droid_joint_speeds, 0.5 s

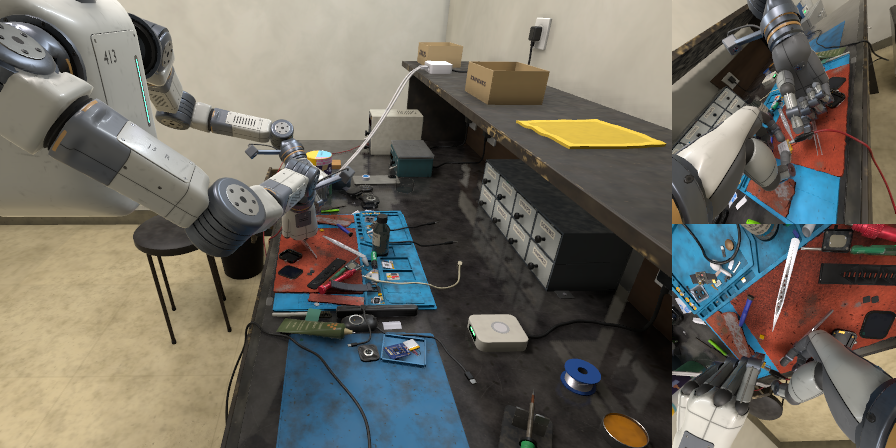R joints 47 -5 -83 70 -116 54 -44, 320 253 62, -29 90 -32, 22 -27 -94, 14, tips 15 26 124, 15 67 125, 6 44 74, -10 40 66, -22 39 60. L joints -20 52 6 95 102 -54 -74, 350 285 52, 13 -20 -97, -59 77 -24, 7, tips 17 -31 107, 18 -62 108, 6 -44 64, -10 -42 57, -22 -42 52. Torso joints 603. Camera 389 -630 506, 2 89 -46, 100 -2 1

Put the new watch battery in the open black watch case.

[0.02, -0.05, -0.05, -0.06, 0.03, -0.05, 0.01, 0.89, -0.001, 0.010, -0.001, 0.000, -0.007, 0.000, 0.000, 0.000, 0.000, 0.000, 0.000, 0.000, 0.000, 0.000, 0.000, 0.00, 0.00, 0.00, 0.00, 0.00, 0.00, 0.00, 1.00, 0.000, 0.000, 0.000, 0.000, 0.000, 0.000, 0.000, 0.000, 0.000, 0.000, 0.000, 0.000, 0.000, 0.000, 0.000, 0.000]
